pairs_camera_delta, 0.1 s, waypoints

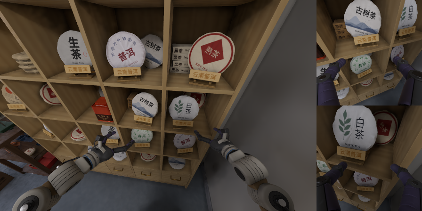R 254 135 559, -15 -29 94, 99 -10 13, 95, tips 0 -56 146, 0 55 147. L -179 160 527, 41 -24 88, 90 27 -35, 103, tips 0 60 146, 0 -60 147. Base. Head 0 38. Camera 1635, 0 -79 -62

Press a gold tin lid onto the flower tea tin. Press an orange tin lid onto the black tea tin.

R: position x=-1 y=+0 z=+0 rotation rx=+0.1 ry=-0.5 rz=-0.5 grip=+1 thumb thumb_x=+0 thumb_y=+0 thumb_z=-1 index index_x=+0 index_y=+0 index_z=+0 | L: position x=+0 y=-1 z=+0 rotation rx=-0.3 ry=-0.5 rz=+0.1 grip=+1 thumb thumb_x=+0 thumb_y=+0 thumb_z=+0 index index_x=+0 index_y=+0 index_z=+0 | base forward=+0 left=+7 turn_left=-3.7 | head pan=-0.3 tilt=+0.2
